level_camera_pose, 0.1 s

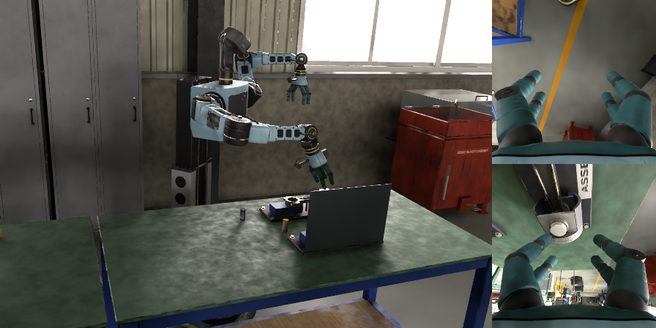R 347 625 1775, 42 90 9, -23 1 97, 58, tips 20 -39 132, 19 35 131, -19 35 131, -19 -35 131. L 302 430 2504, 0 100 0, -66 0 75, 92, tips 18 54 131, 19 -55 131, -19 -54 131, -19 54 131. Base. Camera 1594, 2 31 95, 100 -5 0
R587656694542590509477501597058t500500500i500500500m500500500r500500500 L576607876500600500434500575092t500500500i500500500m500500500r500500500 B500500500

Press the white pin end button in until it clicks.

R582643694543590510477500597064t499498499i500503500m500503500r500497500 L576607876500600500433500575092m500499500
